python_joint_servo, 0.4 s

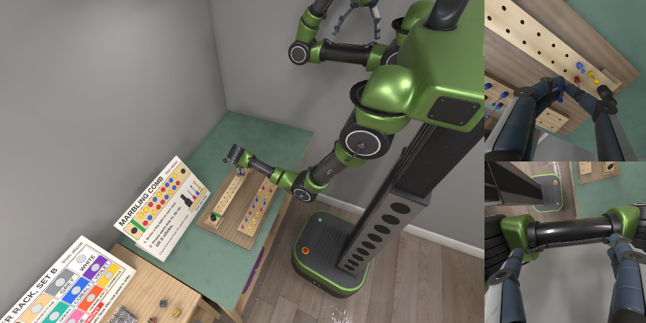R joints 0 78 130 0 112 0, 261 -219 1526, 0 0 -100, 100 0 0, 126, tips 0 -75 146, 12 74 147, -12 74 147. L joints 0 14 84 32 -75 125, 594 162 899, -1 0 -100, 60 -80 -1, 1, tips 0 9 146, 12 -9 147, -12 -10 146. Torso joints 726. Base. Camera 77 759 1898, 42 -50 -76, -83 -55 -9
right.servo_j([-0.006, 1.369, 2.266, -0.004, 1.951, 0.004])
right.gripper.move(0.126)
right.move_thumb(0.000, -0.075, 0.146)
right.move_index(0.012, 0.074, 0.147)
right.move_middle(-0.012, 0.074, 0.147)
left.servo_j([-0.005, 0.242, 1.472, 0.563, -1.301, 2.179])
left.gripper.move(0.001)
left.move_thumb(0.000, 0.009, 0.146)
left.move_index(0.012, -0.009, 0.147)
left.move_middle(-0.012, -0.010, 0.146)
torso.move(0.726)
base.move(0.000, 0.000, 0.000)

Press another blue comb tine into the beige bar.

right.servo_j([-0.006, 1.369, 2.267, -0.004, 1.950, 0.004])
left.servo_j([0.002, 0.262, 1.341, 0.588, -1.214, 2.095])
left.gripper.move(0.000)
left.move_thumb(0.000, 0.004, 0.144)
left.move_index(0.012, -0.005, 0.146)
left.move_middle(-0.012, -0.006, 0.145)
